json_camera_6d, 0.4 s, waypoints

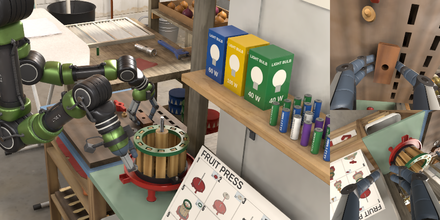R -88 136 1351, 30 58 76, -29 -70 65, 22, tips 0 -20 145, 12 19 147, -12 19 146. L -84 35 1957, -3 89 46, 86 -21 47, 41, tips 0 29 145, 12 -29 147, -12 -29 147. Base. Camera 1773, 3 -89 -46
{"right": {"position": [-0.088, 0.136, 1.351], "rotation": [-0.907, 0.420, 0.042, -0.292, -0.698, 0.654], "gripper": 0.022, "thumb": [0.000, -0.020, 0.145], "index": [0.012, 0.019, 0.147], "middle": [-0.012, 0.019, 0.146]}, "left": {"position": [-0.084, 0.035, 1.957], "rotation": [-0.510, -0.406, 0.759, 0.860, -0.208, 0.466], "gripper": 0.041, "thumb": [0.000, 0.029, 0.145], "index": [0.012, -0.029, 0.147], "middle": [-0.012, -0.029, 0.147]}, "base": [0.000, 0.000, 0.000]}

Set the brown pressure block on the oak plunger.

{"right": {"position": [-0.088, 0.136, 1.351], "rotation": [-0.907, 0.420, 0.042, -0.292, -0.698, 0.654], "gripper": 0.022, "thumb": [0.000, -0.020, 0.145], "index": [0.012, 0.018, 0.147], "middle": [-0.012, 0.018, 0.146]}, "left": {"position": [-0.080, 0.010, 1.931], "rotation": [-0.510, -0.406, 0.759, 0.860, -0.208, 0.466], "gripper": 0.020, "thumb": [0.000, 0.004, 0.136], "index": [0.012, -0.009, 0.140], "middle": [-0.012, -0.009, 0.140]}, "base": [0.000, 0.000, 0.000]}
